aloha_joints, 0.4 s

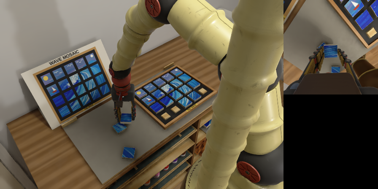R joints -21 25 36 89 1 30 44, 553 208 96, 0 1 -100, -40 -92 -1, 50. Torso joints 263. Base. Camera -160 341 940, 68 -20 -70, -33 -94 -5
[-0.372, 0.430, 0.628, 1.549, 0.024, 0.523, 0.764, 0.38, 0.263, 0.000, 0.000, 0.000]

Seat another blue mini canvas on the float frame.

[-0.161, 0.356, 0.673, 1.646, 0.018, 0.464, 0.087, 0.35, 0.263, 0.000, 0.000, 0.000]
